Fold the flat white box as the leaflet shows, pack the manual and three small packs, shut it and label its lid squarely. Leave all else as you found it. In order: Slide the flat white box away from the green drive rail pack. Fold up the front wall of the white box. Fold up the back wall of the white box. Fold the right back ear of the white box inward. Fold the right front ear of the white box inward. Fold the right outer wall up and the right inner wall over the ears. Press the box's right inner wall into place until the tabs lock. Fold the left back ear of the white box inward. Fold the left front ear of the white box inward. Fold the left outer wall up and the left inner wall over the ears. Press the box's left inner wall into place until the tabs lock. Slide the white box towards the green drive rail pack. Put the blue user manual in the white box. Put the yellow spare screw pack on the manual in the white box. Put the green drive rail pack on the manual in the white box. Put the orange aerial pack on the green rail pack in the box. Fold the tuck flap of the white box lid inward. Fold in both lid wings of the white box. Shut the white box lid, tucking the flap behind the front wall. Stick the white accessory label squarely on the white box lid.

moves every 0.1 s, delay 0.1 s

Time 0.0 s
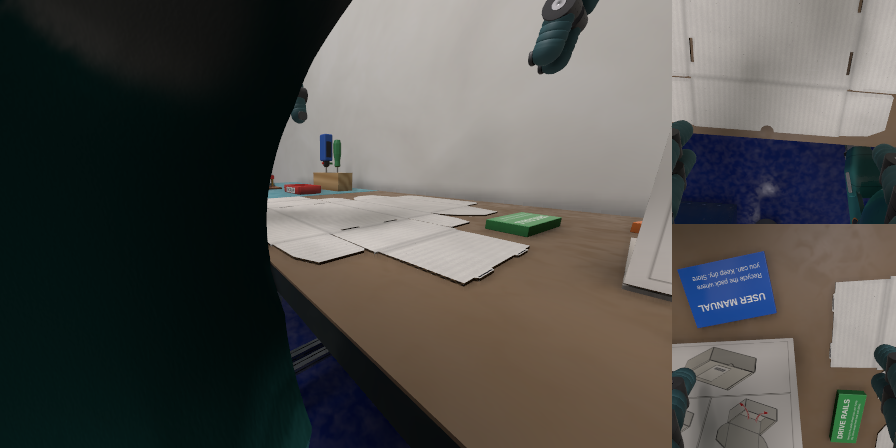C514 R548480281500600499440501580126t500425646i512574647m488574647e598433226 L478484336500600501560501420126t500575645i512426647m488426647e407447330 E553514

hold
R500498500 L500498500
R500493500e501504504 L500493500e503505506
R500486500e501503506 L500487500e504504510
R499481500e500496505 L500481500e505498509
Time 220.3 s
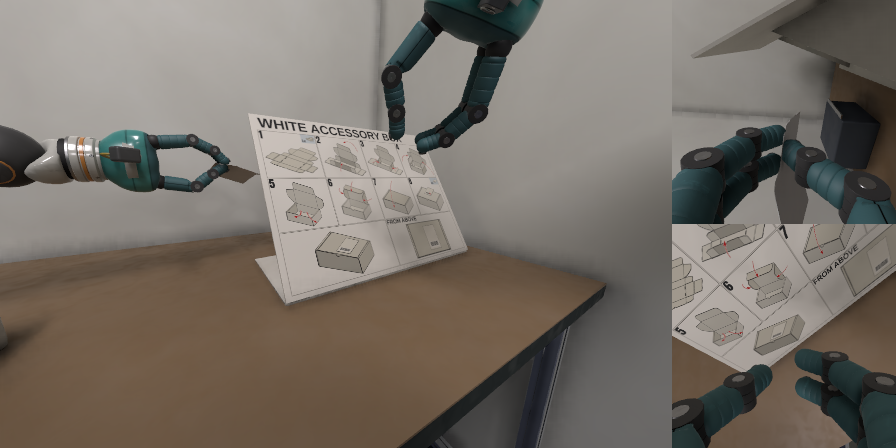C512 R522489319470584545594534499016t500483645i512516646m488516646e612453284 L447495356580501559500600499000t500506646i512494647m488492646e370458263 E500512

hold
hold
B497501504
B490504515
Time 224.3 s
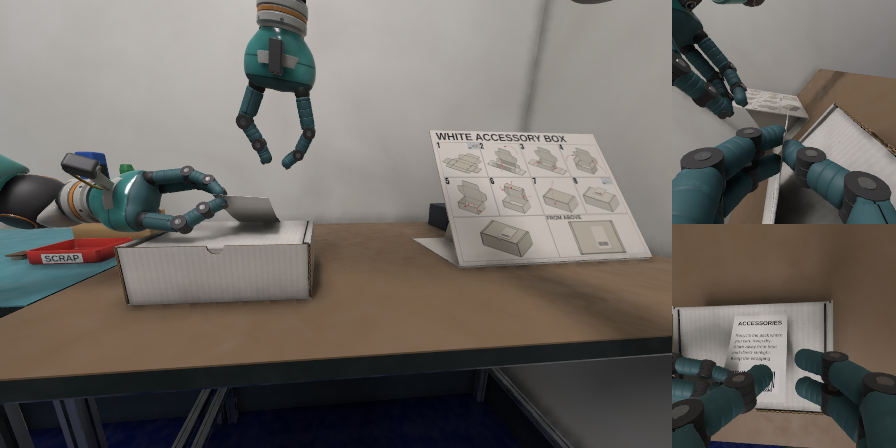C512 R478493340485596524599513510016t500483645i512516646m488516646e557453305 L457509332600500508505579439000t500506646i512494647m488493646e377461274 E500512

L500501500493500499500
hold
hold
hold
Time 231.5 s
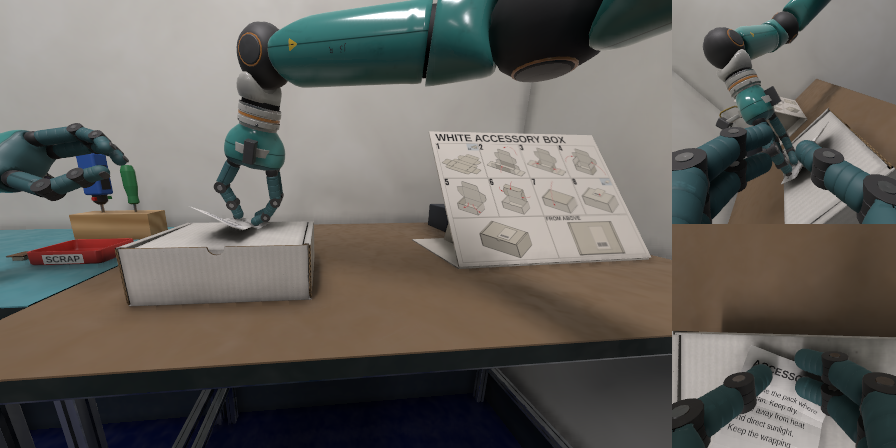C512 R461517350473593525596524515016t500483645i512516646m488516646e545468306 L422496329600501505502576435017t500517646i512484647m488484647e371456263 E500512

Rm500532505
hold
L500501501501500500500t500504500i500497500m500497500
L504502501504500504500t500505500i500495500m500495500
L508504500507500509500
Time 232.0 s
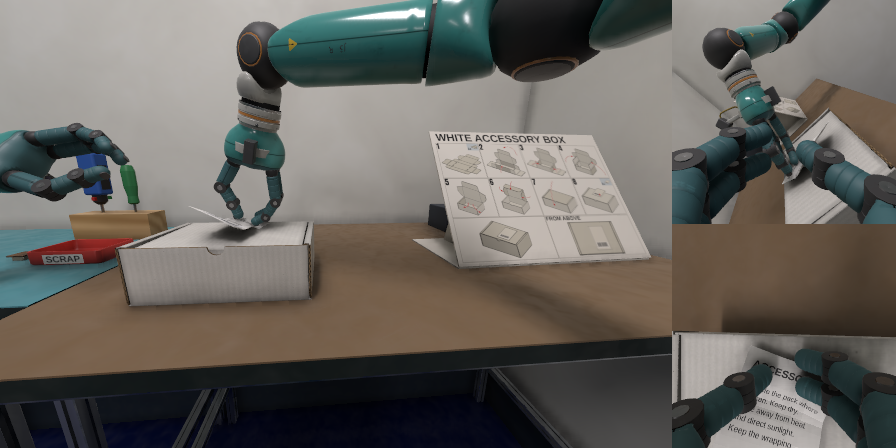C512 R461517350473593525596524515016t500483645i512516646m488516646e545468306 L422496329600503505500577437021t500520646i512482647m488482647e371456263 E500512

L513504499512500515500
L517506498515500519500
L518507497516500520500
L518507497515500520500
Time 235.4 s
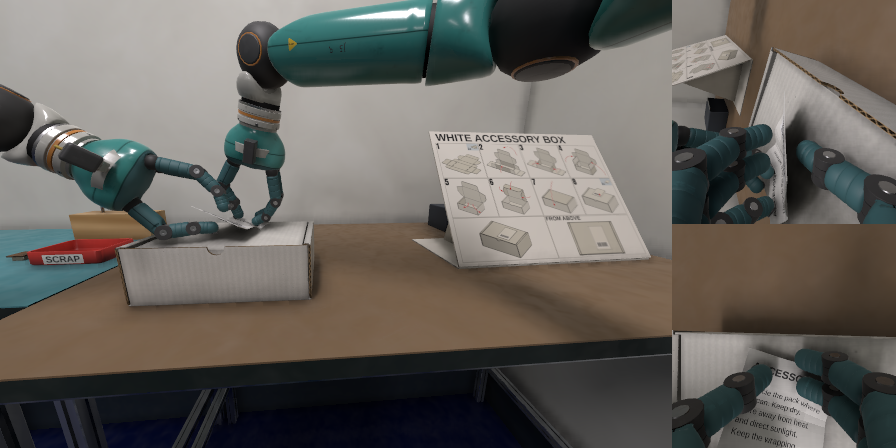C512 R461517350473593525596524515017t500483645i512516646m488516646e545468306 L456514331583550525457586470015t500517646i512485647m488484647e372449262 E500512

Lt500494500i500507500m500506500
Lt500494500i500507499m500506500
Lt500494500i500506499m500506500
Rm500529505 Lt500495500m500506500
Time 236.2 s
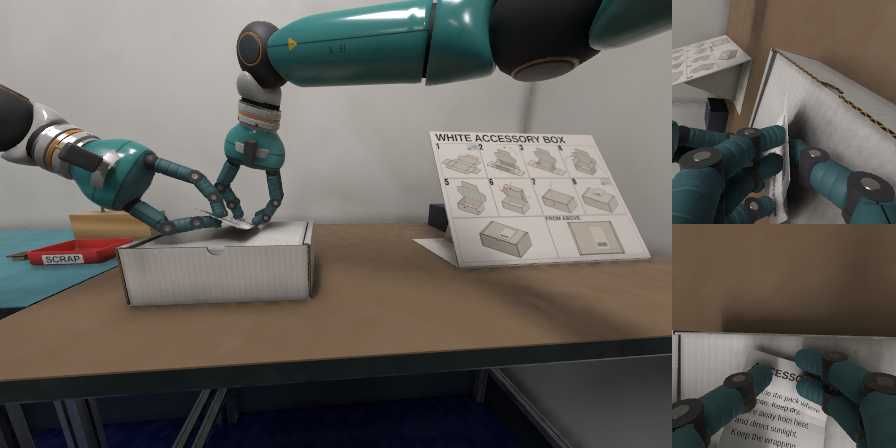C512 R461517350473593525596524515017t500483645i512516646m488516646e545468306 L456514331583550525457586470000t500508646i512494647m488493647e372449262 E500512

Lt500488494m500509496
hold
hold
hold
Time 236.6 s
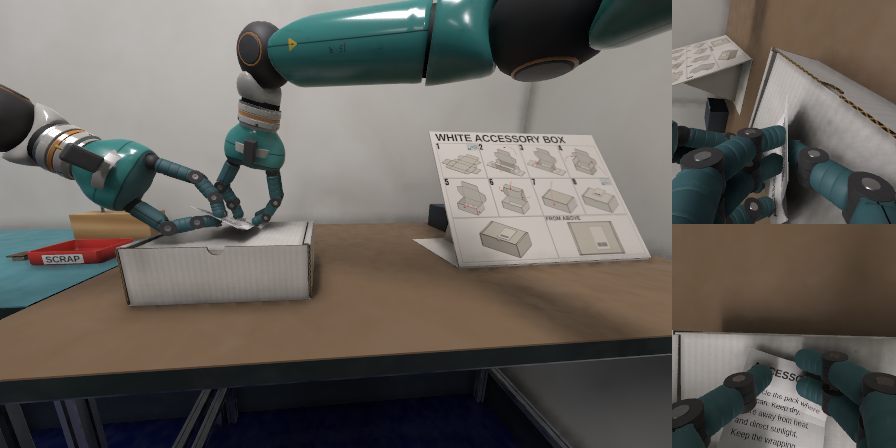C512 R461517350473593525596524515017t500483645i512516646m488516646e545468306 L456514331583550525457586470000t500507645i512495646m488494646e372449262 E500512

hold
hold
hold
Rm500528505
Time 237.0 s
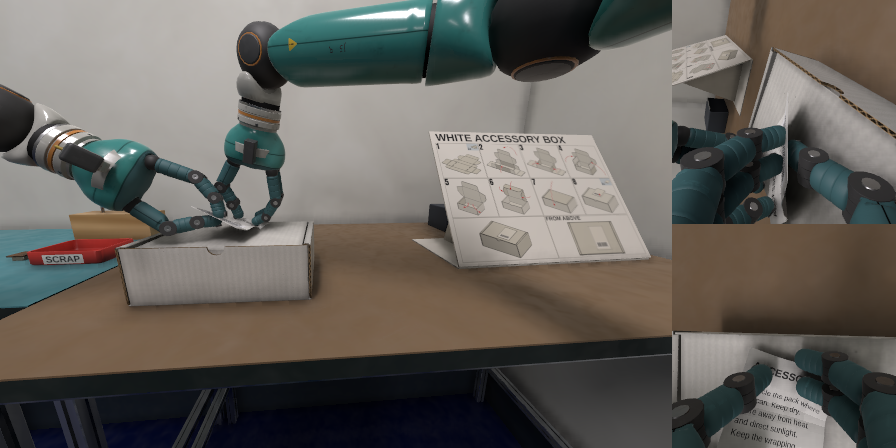C512 R461517350473593525596524515017t500483645i512516646m488516646e545468306 L456514331583550525457586470000t500507645i512495646m488494646e372449262 E500512

hold
hold
R502509502
R501505501
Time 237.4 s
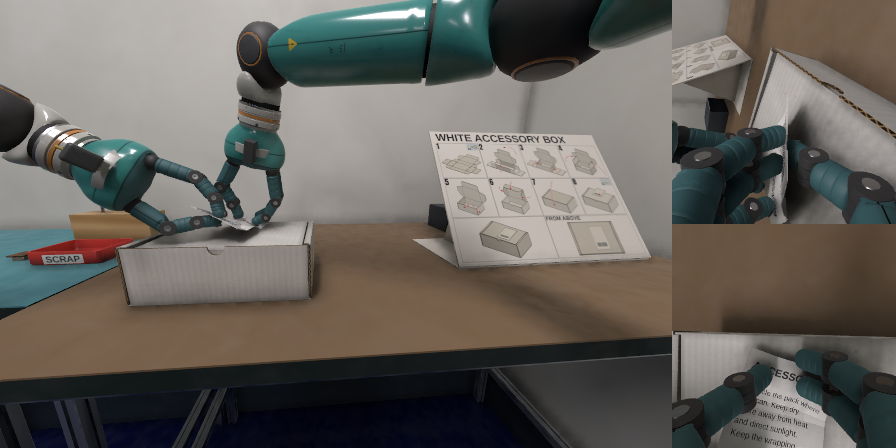C512 R461517350473593525596524515017t500483645i512516646m488516646e545468306 L456514331583550525457586470000t500507645i512495646m488494646e372449262 E500512

R501501501m500528505 L499500501
R502499501t500496500i500504500m500531503
R503500501t500487500i500513500m500537499
R502502501m500533497
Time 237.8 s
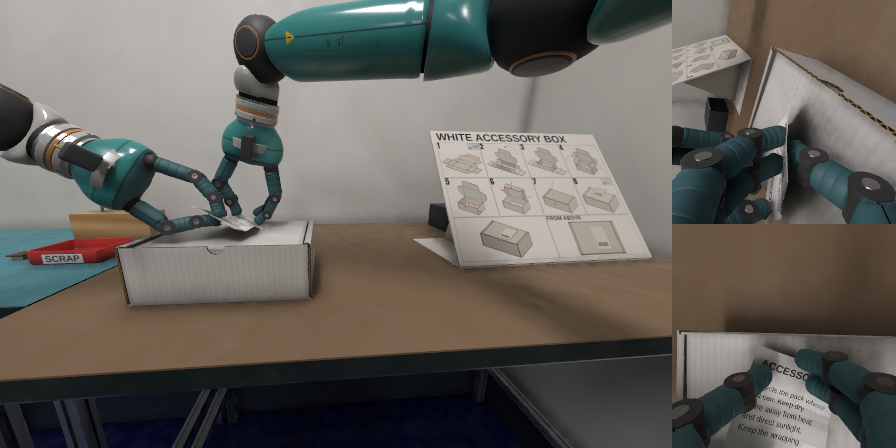C512 R461515350473593525596524514023t500482645i512517646m488527650e545467305 L456514331583550525458586470000t500507645i512495646m488494646e372449261 E500512

Rm500526497
R502505501m500516497
Rm500509498
Rm500503499
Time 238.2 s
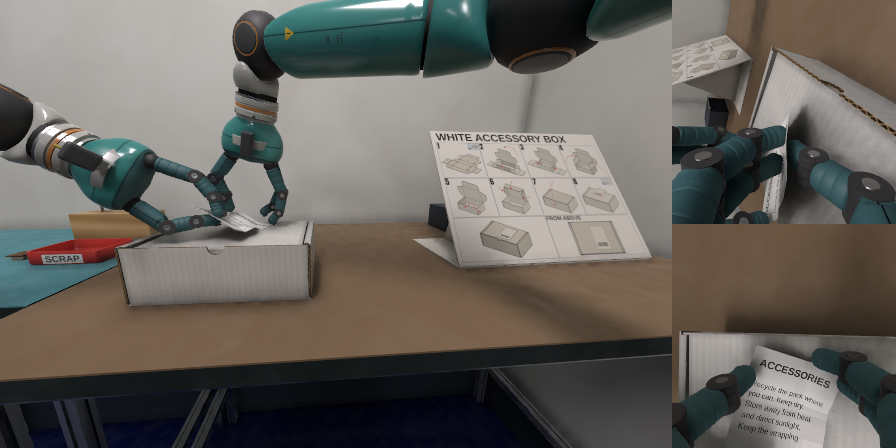C512 R461514350473593525596524514051t500470646i512528646m488548648e544466305 L456514331583550525458586470000t500507645i512495646m488494646e372449261 E500512

Rm500499500
Rm500496501
Rm500493501
Rm500490501
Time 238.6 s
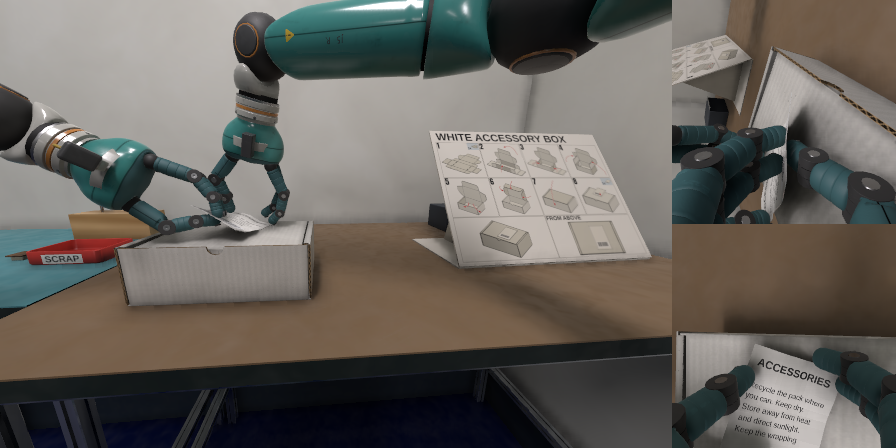C512 R461515350474593525596523514051t500470645i512529646m488546647e544467305 L456514331583550525457585470000t500507645i512495646m488494646e372449261 E500512

Rm500488501
Rm500487500
Rt500507498i500496499m500497499
Rt500509498i500495499m500498499
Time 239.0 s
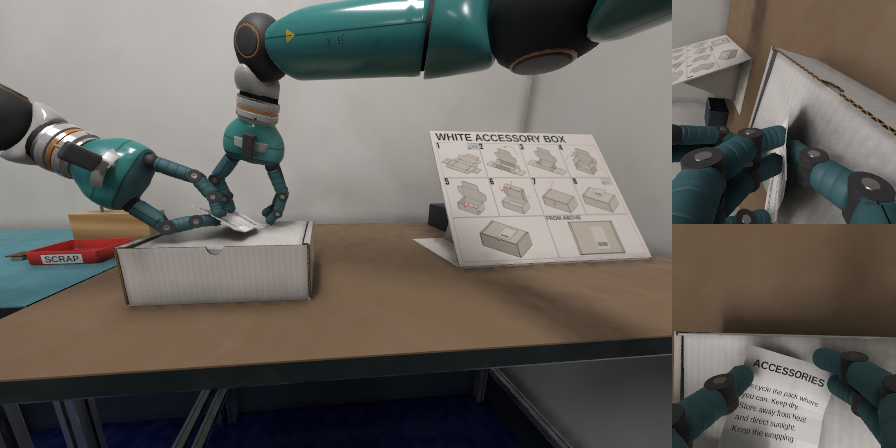C512 R461515350474593525596523514049t500468646i512529646m488538648e544467305 L456514331583550525457585470000t500507645i512495646m488494646e372449261 E500512

Rt500510498i500494499m500498499
Rt500510498m500496499
Rt500510498i500497500m500494500
Rt500511497i500497499m500493499 Li500511495
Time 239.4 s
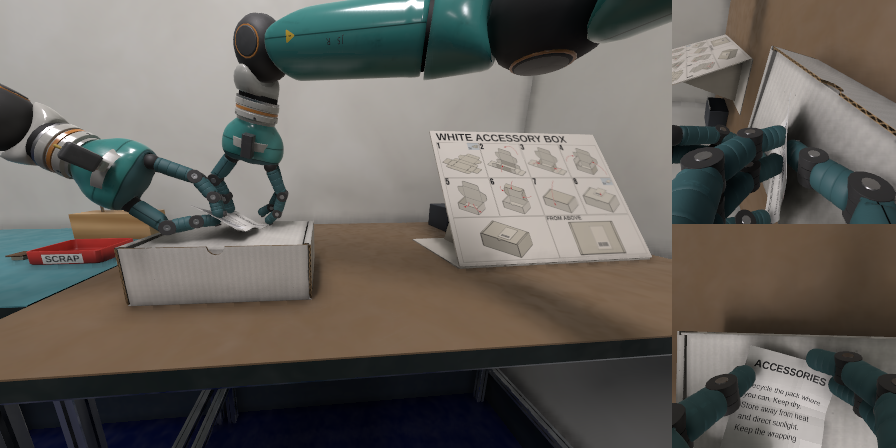C512 R461515350473593525596524514045t500470645i512524645m488541647e545467305 L456514331583550525458586470000t500507645i512495646m488494646e372449261 E500512

Rt500511497
Rt500512497i500497499m500491499
Rt500512497
Rt500510497i500497499m500492499
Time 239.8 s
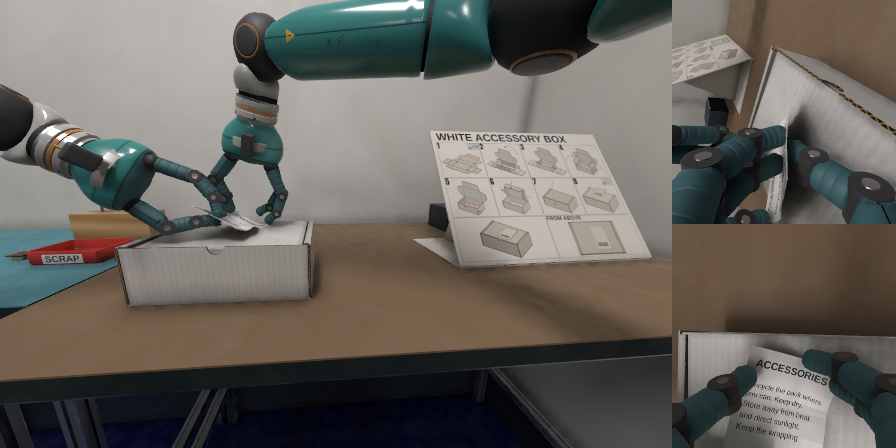C512 R461515350473593525596524515039t500474644i512521645m488539646e545467305 L456514331583550525458586470000t500507645i512495646m488494646e372449261 E500512

Rt500504499i500499500m500498500
Rt500499501i500503501m500503501
Rt500495501i500505501m500506501
Rt500494501i500506501m500507501
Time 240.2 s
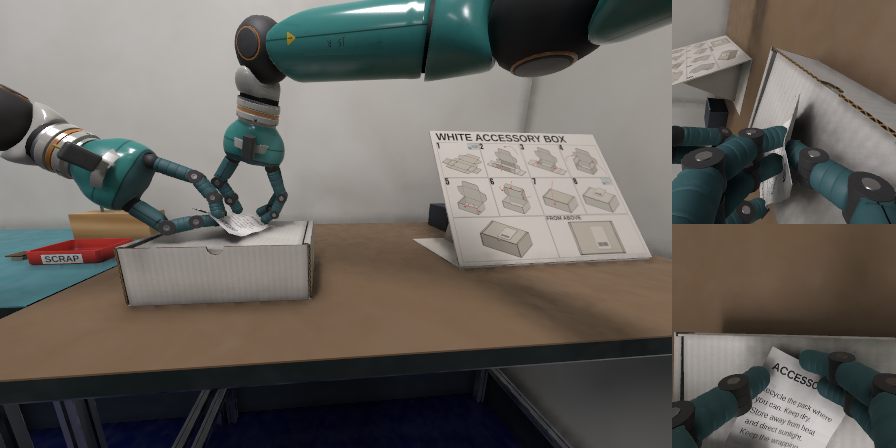C512 R461515350473593525596524514028t500481643i512519644m488532645e545467305 L456514331583550525457585470000t500507645i512496646m488494646e372449261 E500512

R500500500t500495501i500505501
R500497500t500495501i500505501m500503501
R500494500t500492501i500507501m500500501
R500491500t500490501i500508501m500497500
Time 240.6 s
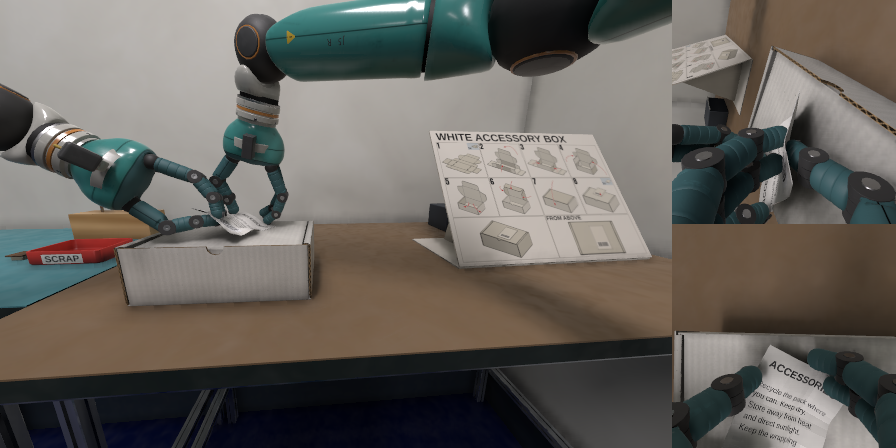C512 R461515350474593525596524514040t500475644i512526646m488537646e545467305 L456514331583550525457585470000t500507645i512496646m488494646e372449261 E500512

R500491500i500507501
R500491501
R500492500
hold
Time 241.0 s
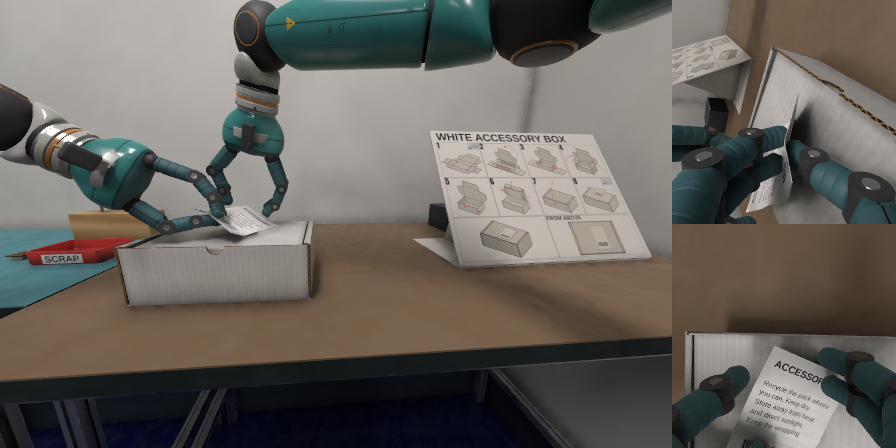C512 R461511350473593525596524514052t500465645i512534647m488535646e545464305 L456514331583550525457585470000t500507645i512496646m488494646e372449261 E500512

hold
hold
hold
R506493497500500498500t500504500i500495499m500496500 L500498501
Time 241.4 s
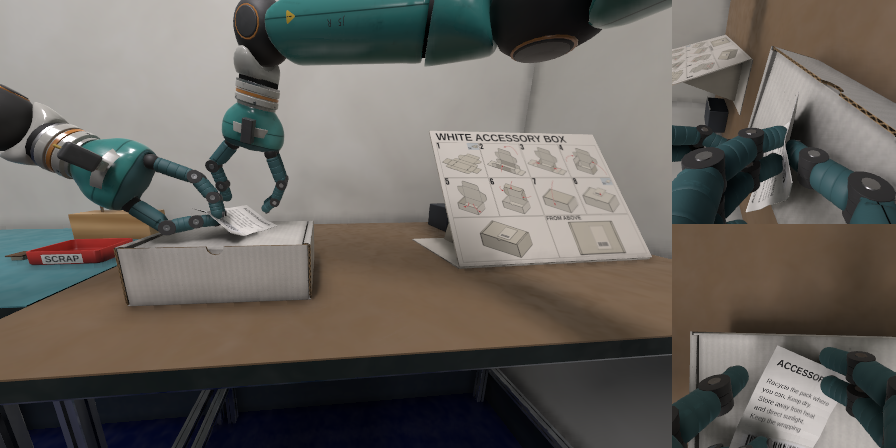C512 R461510350473593525596524514052t500465645i512534647m488535646e545464305 L456514331583550525457585470000t500507645i512496646m488494646e372449261 E500512

R513484493500501497500t500512500i500487499m500488500 L500496501
R518479490499501497500i500488500 L500494501
R520478489499501496500t500512500i500488500m500488500 L500494501
R521477489499501496500t500504500i500497500m500496500 L500495501
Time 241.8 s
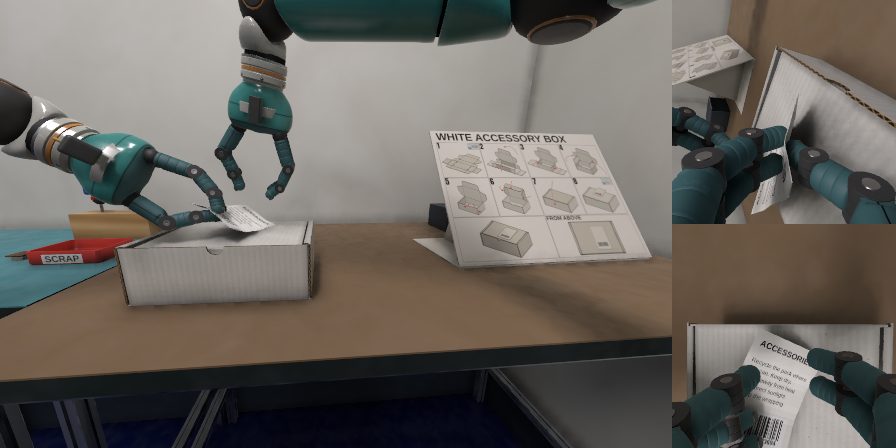C512 R468503347478594525597520513032t500475645i512523647m488525646e548460306 L456512332583550525457586470000t500507645i512496646m488494646e372448261 E500512

R520477489499501496500t500505499i500496499m500496499 L500495501
R518479490499501496500t500503500i500497500m500497500
R515483492500501497500t500504500i500496500m500496500
R509491495500501498500
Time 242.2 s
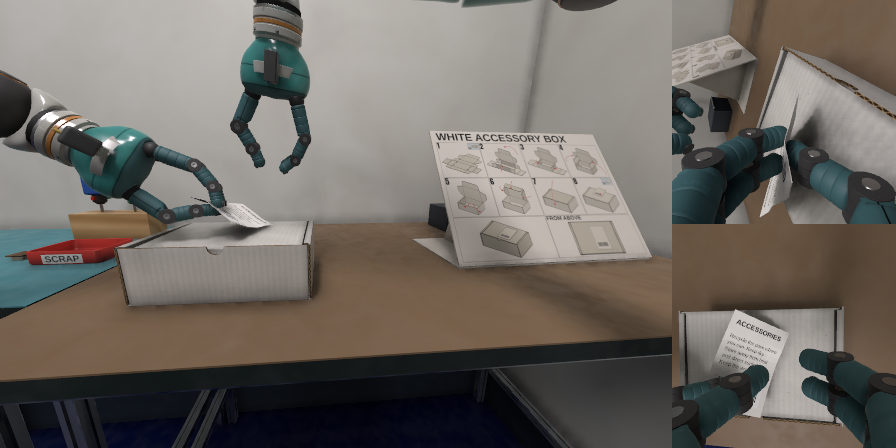C512 R476494342483596524598514512021t500481645i512519646m488520646e555454305 L456510332583550525457585470000t500507645i512496646m488494646e372448260 E500512

Rm500499500
Rt500509497i500493498m500493498
Rt500502500i500499500m500499500
R500500500t500507497i500494498m500494498
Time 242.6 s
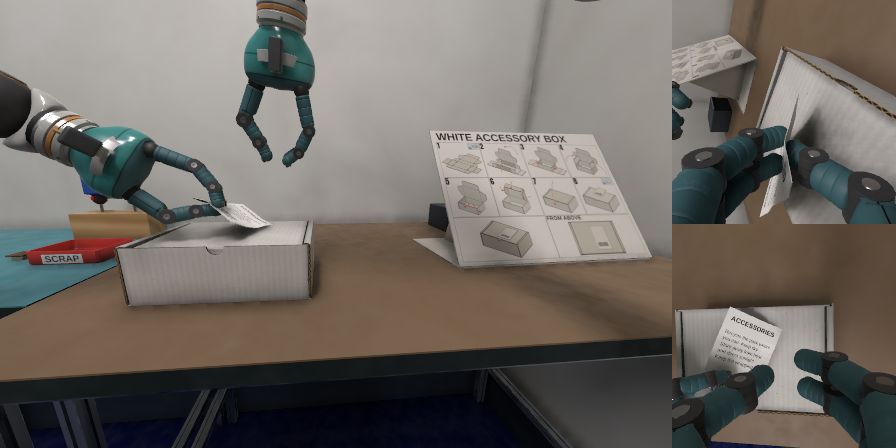C512 R478492341485596524599513511010t500487644i512513645m488515645e556452305 L456510332583550525457585470000t500507645i512496646m488494646e372448260 E500512

Rt500496502i500502501m500501501
L501500499
Rt500495502 L501499498
Ri500502501
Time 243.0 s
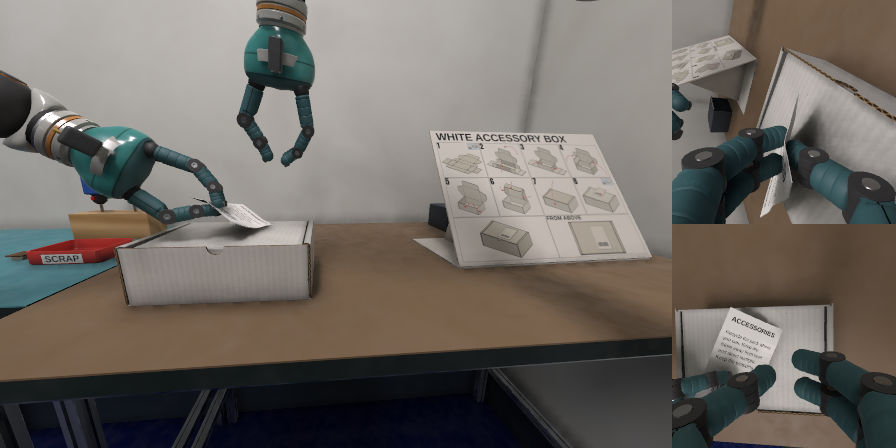C512 R478492341485596524599513511013t500485645i512514646m488515646e556452305 L456510332583550525457585470000t500507645i512496646m488494646e372448260 E500512

hold
hold
L503500500500497495500
L507499499499494490500
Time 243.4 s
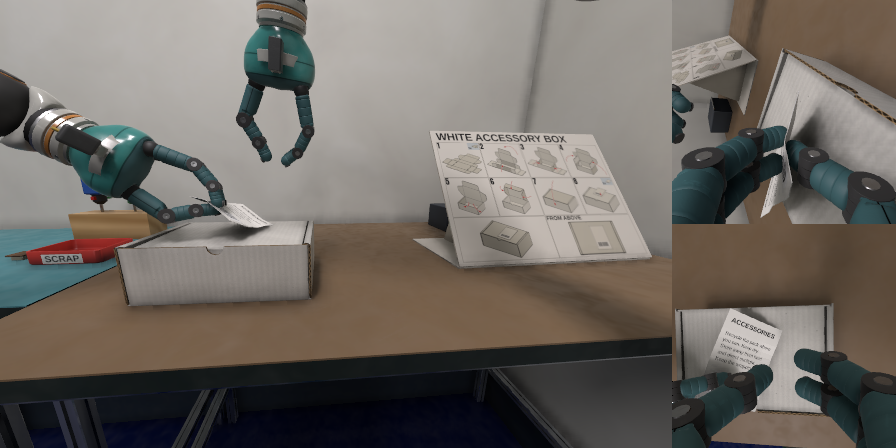C512 R478492341485596524599513511015t500483645i512516647m488515646e556452305 L456510331583549525458586470000t500507645i512496646m488494646e372448260 E500512

L508499499499491488500
L510499499500490487500
L510499498500489486500
L510499498499489486500
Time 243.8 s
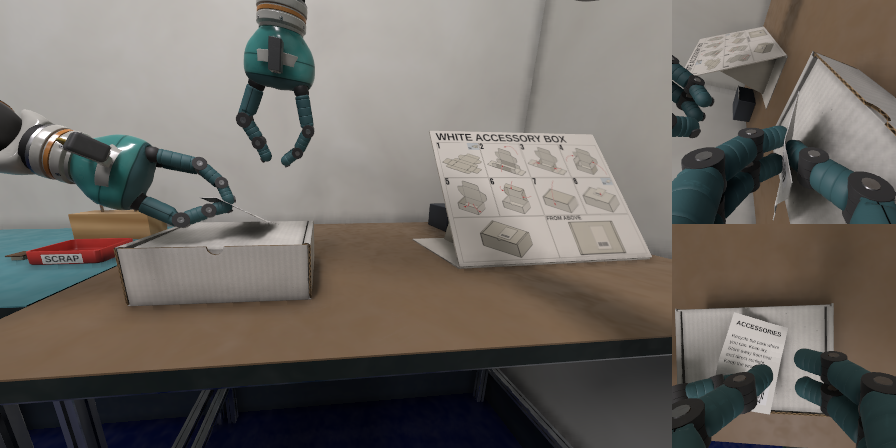C512 R478492341485596524599513511015t500483645i512516647m488515646e556452305 L461509331587531538483592465000t500507645i512496646m488494646e369455258 E500512

L509500498497490487500
L508502498494492488500
L505506498490495492500
L502509499487498497500
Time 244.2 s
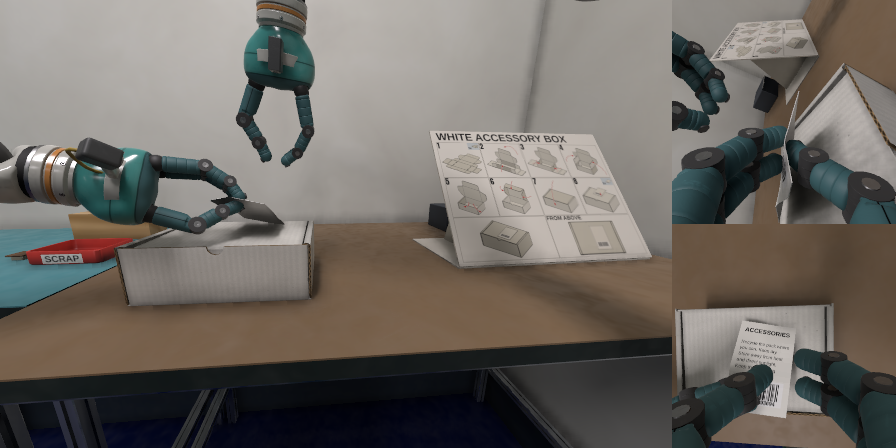C512 R478492341485596524599513511015t500483645i512516647m488515646e556452305 L464510330586520546503589455000t500507645i512496646m488494646e367461257 E500512

L500509499487499499500
L500508499489500499500
L500504499493500499500
L500501500
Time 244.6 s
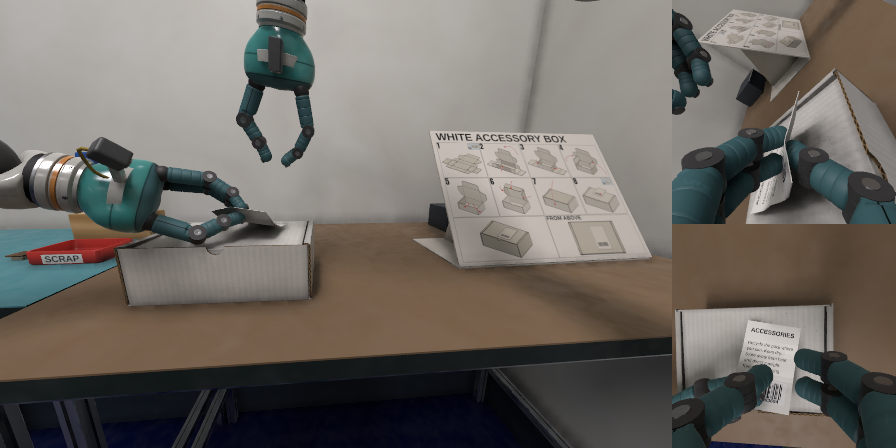C512 R478492341485596524599513511015t500483645i512516647m488515646e556452305 L464513330586526543505581442000t500507645i512496646m488494646e368460259 E500512

hold
hold
L501500500499499500500
L501501500499497500500
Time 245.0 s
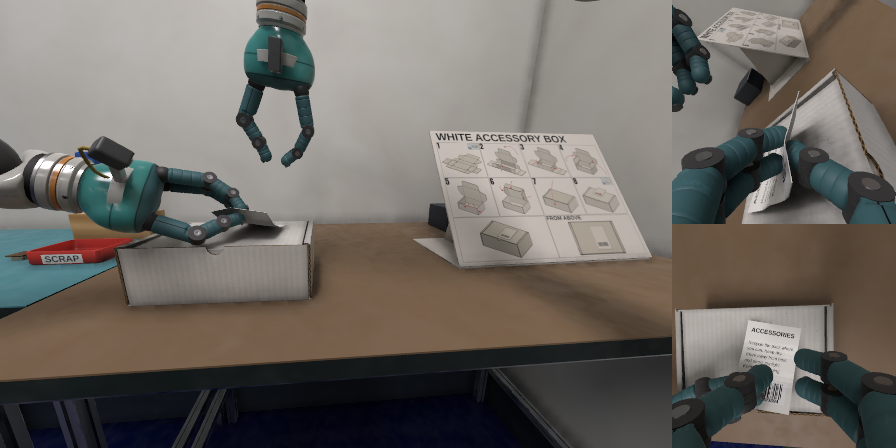C512 R478492341485596524599513511015t500483645i512516647m488515646e556452305 L464513330586526543505581441000t500507645i512496646m488494646e368460259 E500512

L500501500498496500500
L500501501498496500500
L500501501498496500500
L501502500498496500500
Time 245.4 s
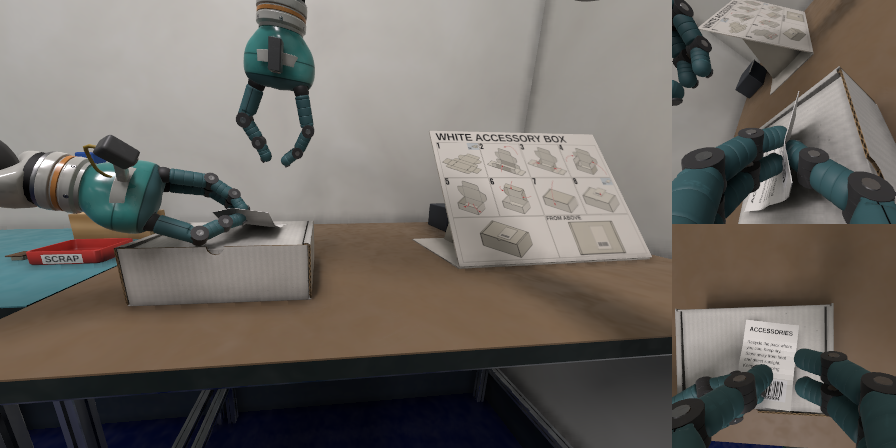C512 R478492341485596524599513511015t500483645i512516647m488515646e556452305 L464513330584527548509579439000t500507645i512496646m488494646e368461258 E500512

L500501500499496500500
L500501501499496499500
L501501501498496499500e498505499
L501501500498496500500
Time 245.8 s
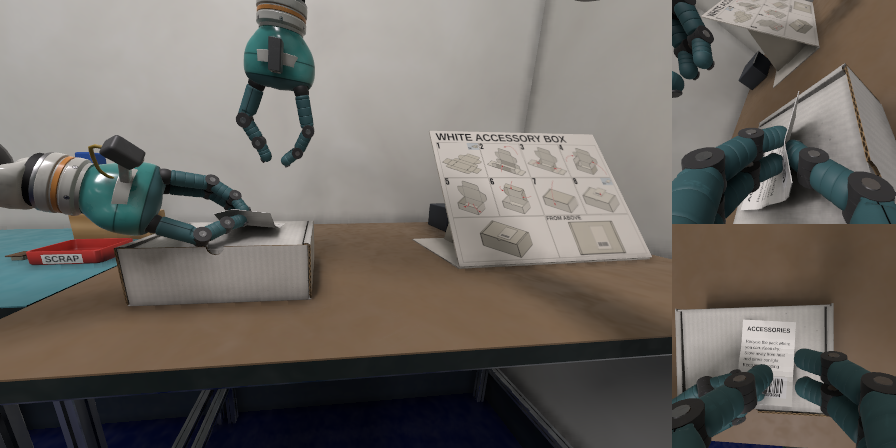C512 R478492341485596524599513511015t500483645i512516647m488515646e556452305 L465514331580528553514577438000t500507645i512496646m488494646e367464257 E500512

L501500500498497500500
L500502500498497500500e499506498
Le499505498
hold
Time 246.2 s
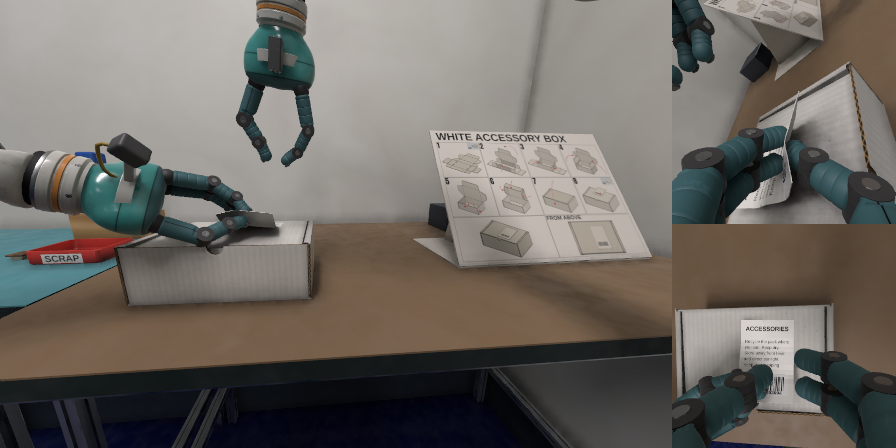C512 R478492341485596524599513511015t500483645i512516647m488515646e556452305 L465514331578529555516576437000t500507645i512496646m488494646e366466256 E500512

hold
hold
L500501500498500499500
L500502499497499499500
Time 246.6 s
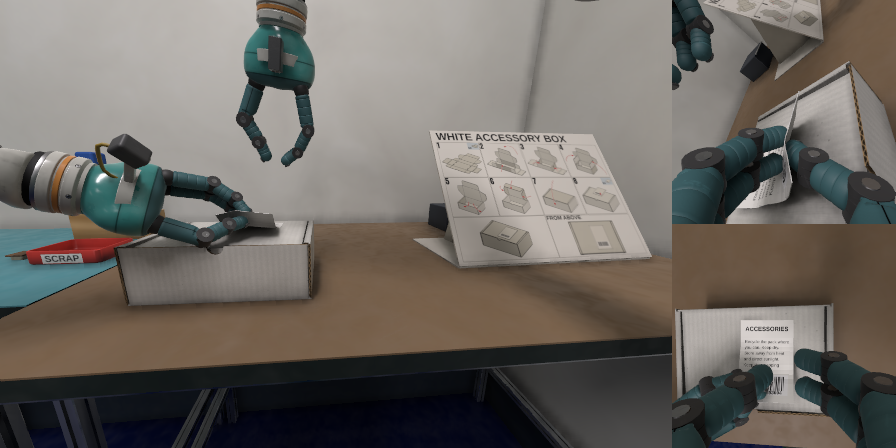C512 R478492341485596524599513511015t500483645i512516647m488515646e556452305 L465514331578529555517575437000t500507645i512496646m488494646e366466256 E500512

L499502499496499499500
L499502500496499499500
L499503500496499499500
L499503499496499499500
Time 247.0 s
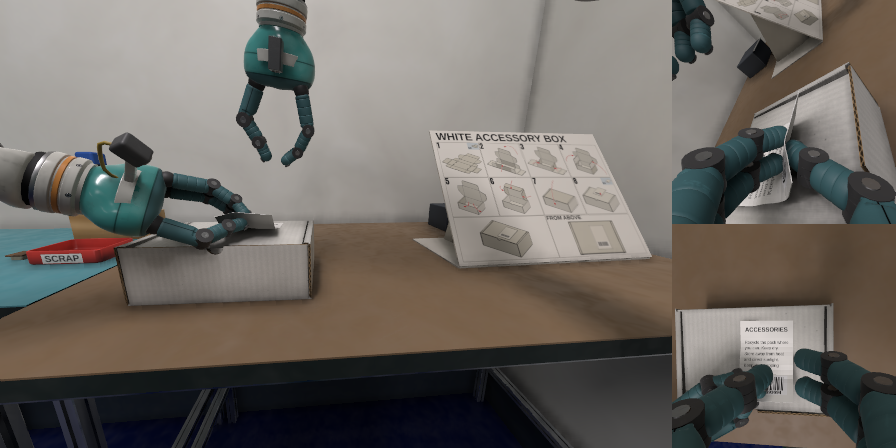C512 R478492341485596524599513511015t500483645i512516647m488515646e556452305 L464515331578531555519571433000t500507645i512496646m488494646e366467255 E500512

L499503499496499499500
L499502500496499499500
hold
L500501500
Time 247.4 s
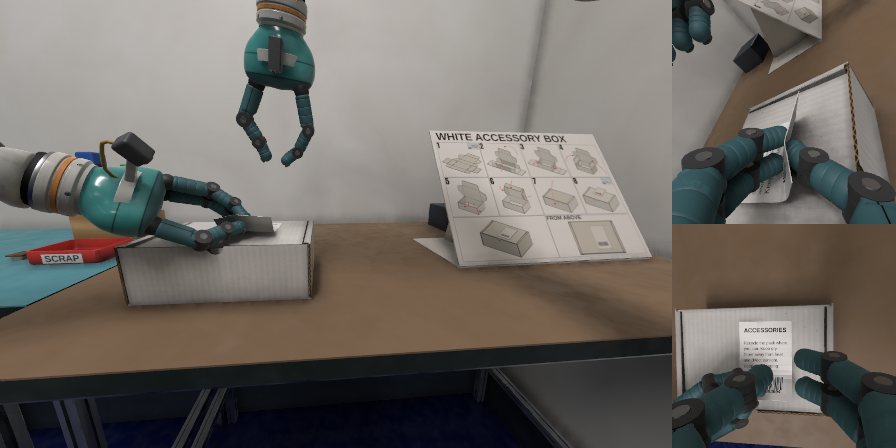C512 R478492341485596524599513511015t500483645i512516647m488515646e556452305 L464516331577534554521567429000t500507645i512496646m488494646e366467255 E500512

hold
hold
R491508503500499502500
R482518505500499504500
R476526507500499505500
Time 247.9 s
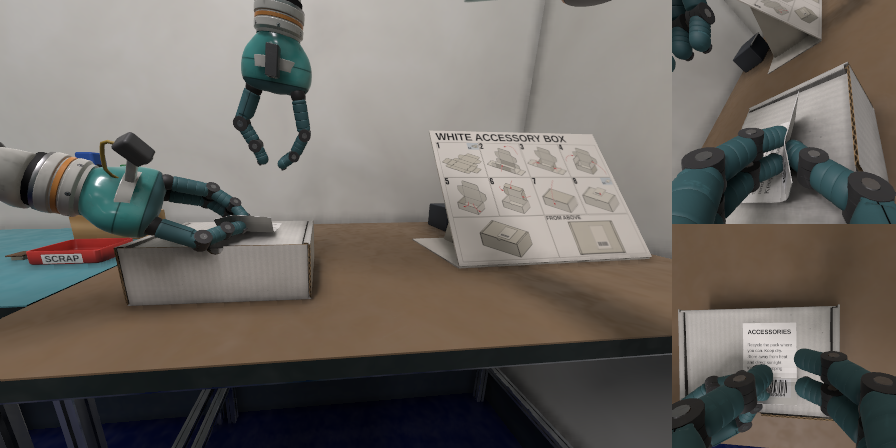C512 R475495342482595524598515512015t500483645i512516647m488515646e555453305 L464516331577534554521567429000t500507645i512496646m488494646e366467255 E500512

R473529508501499505500
R476529506501498505500
R481526503501498504500
R490523499
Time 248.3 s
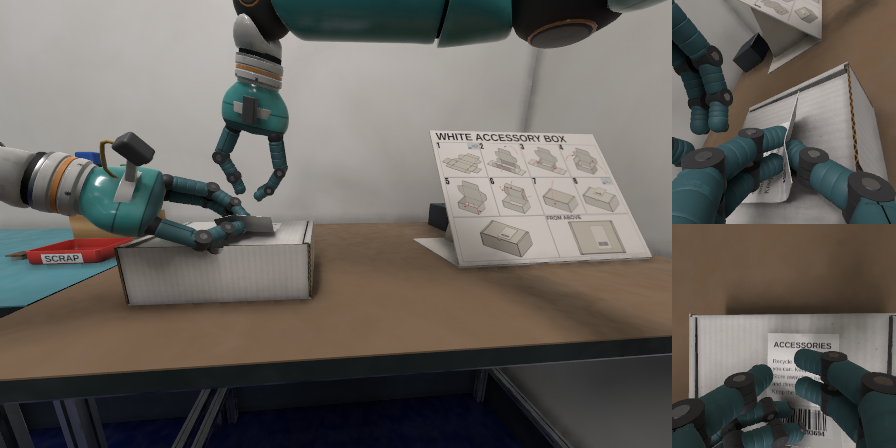C512 R464507345475594524597522514015t500483645i512516647m488515646e549461306 L464516331577534554521567428000t500507645i512496646m488494646e366467255 E500512

R496521495500500501500
R499517495500500501500
R500513498
R501512500
